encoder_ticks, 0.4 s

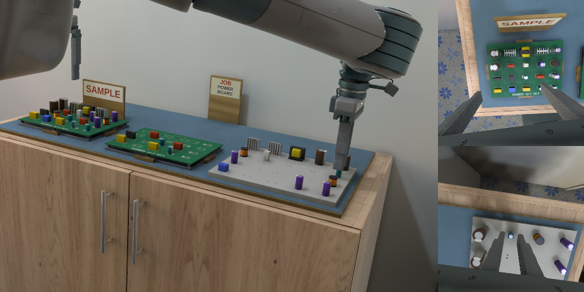R joints 58 62 -67 78 77 -81 -70, 601 -550 60, -1 1 -100, -100 10 1, 27. L joints 66 44 -63 100 74 -102 50, 617 282 169, 0 0 -100, 0 -100 0, 128. Torso joints 776. Base. Camera -573 -622 446, 90 30 -31, 33 -94 8
2706,2753,1283,2940,2928,1123,1251,27,2795,2549,1331,3182,2892,890,2615,128,776,0,0,2048

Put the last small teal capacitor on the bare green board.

2689,2743,1277,2922,2918,1151,1245,27,2795,2549,1331,3182,2892,890,2615,128,777,0,0,2048
